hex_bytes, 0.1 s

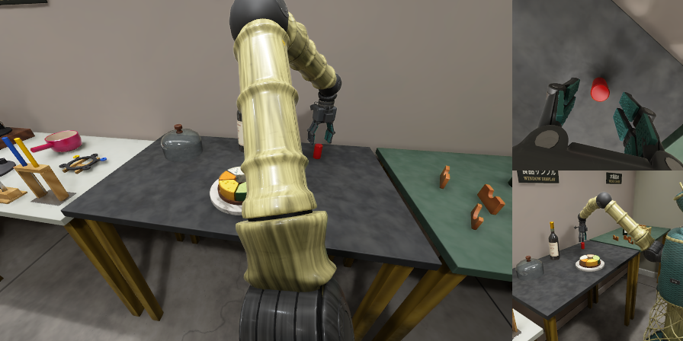R 283 392 849, 0 100 1, 99 0 15, 69. Base. Head -70 32. Camera 493, -1 55 83, 100 1 0

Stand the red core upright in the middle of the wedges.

7E57F082F80080080061F800800800800800
